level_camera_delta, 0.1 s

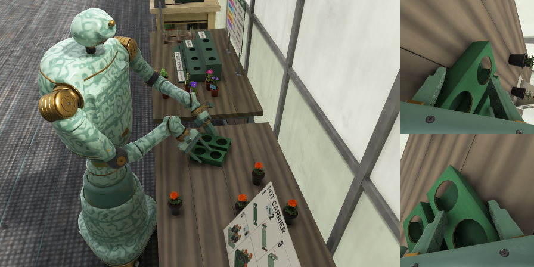R 23 1080 1169, 69 70 -18, -61 44 -66, 63. L 73 1074 1305, 58 63 -52, 20 -73 -65, 63. Base. Camera 1919, 0 63 77, 100 -1 0

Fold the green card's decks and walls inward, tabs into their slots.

R501506499499500501499 L500500500500500500499 B500500500
